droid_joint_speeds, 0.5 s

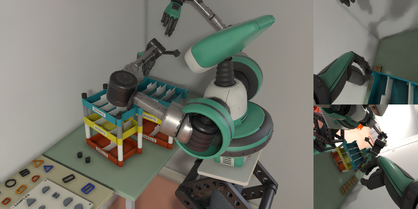R joints 121 66 -74 73 136 -111 -85, 450 -346 434, 28 17 -95, -37 93 6, 16, tips 15 31 124, 24 63 126, 6 62 126, -10 41 66, -22 39 60. L joints 114 8 -88 94 68 -62 42, 481 -187 282, 24 -2 -97, -62 77 -16, 14, tips 15 -31 124, 24 -59 125, 7 -60 126, -10 -43 56, -22 -42 51. Torso joints 221. Base. Camera -197 1023 978, 38 -75 -53, -88 -47 3

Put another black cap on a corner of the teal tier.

[0.00, 0.00, 0.00, 0.00, 0.00, 0.00, 0.00, 0.83, 0.000, 0.000, 0.000, 0.000, 0.000, 0.000, 0.000, 0.000, 0.000, 0.000, 0.000, 0.000, 0.000, 0.000, 0.000, -0.05, 0.00, -0.04, 0.03, -0.08, 0.03, 0.05, 0.99, 0.000, 0.000, 0.000, 0.000, 0.000, 0.000, 0.000, 0.000, 0.000, 0.000, 0.000, 0.000, 0.000, 0.000, 0.000, 0.000, 0.000, 0.000, 0.000]
